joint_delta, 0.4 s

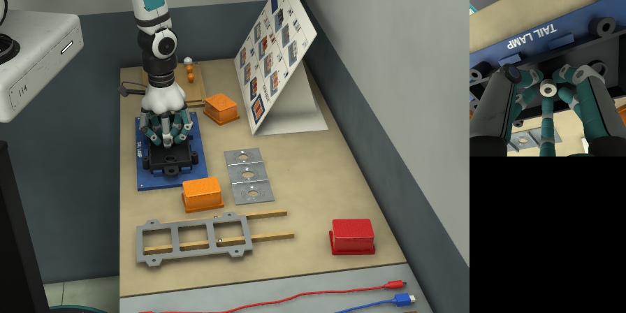R joints -49 47 126 -1 7 12, 306 281 38, 0 0 -100, 79 61 0, 32, tips 0 -24 147, 23 -7 147, 14 20 146, -14 19 146, -23 -8 146. Torso joints 858. Base. Camera 802 -985 901, -21 80 -57, 97 23 -3

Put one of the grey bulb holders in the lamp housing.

R490458514502528508493t500502499i496501498m499498499r502497499l503501499 B500500500
